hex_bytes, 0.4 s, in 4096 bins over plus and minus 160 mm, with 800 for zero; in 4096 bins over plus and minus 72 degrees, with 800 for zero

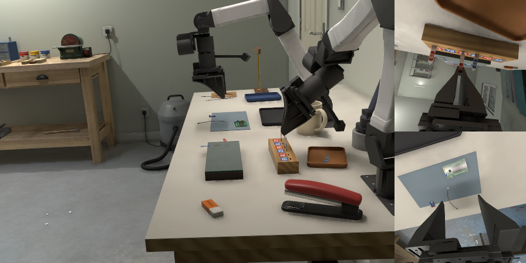R 72 268 1399, 5 100 -3, -12 -2 -99, 75. L 209 310 1033, -79 61 4, -5 0 -100, 8. Camera 1184, -2 27 96, 100 7 0

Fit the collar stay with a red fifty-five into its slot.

80080080080080080000083081A82E7F4809810FFF
